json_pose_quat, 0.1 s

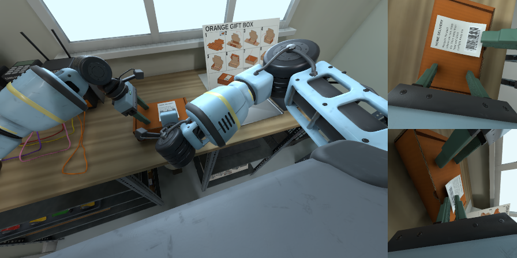R 519 -36 86, 88 -4 -47, 47 -3 88, 12. L 580 47 78, 1 -39 -92, -100 5 -3, 69. Base. Head -18 53. Camera 184 -23 448, 57 -19 -80, -31 -95 0
{"right": {"position": [0.519, -0.036, 0.086], "rotation": [0.370, 0.621, 0.589, 0.360], "gripper": 0.012}, "left": {"position": [0.580, 0.047, 0.078], "rotation": [0.134, 0.674, -0.712, 0.146], "gripper": 0.069}, "base": [0.000, 0.000, 0.000], "head": [-0.314, 0.925]}

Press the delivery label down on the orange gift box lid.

{"right": {"position": [0.506, -0.035, 0.095], "rotation": [0.370, 0.622, 0.589, 0.359]}, "left": {"position": [0.579, 0.047, 0.064], "rotation": [0.141, 0.676, -0.711, 0.132]}, "head": [-0.313, 0.925]}
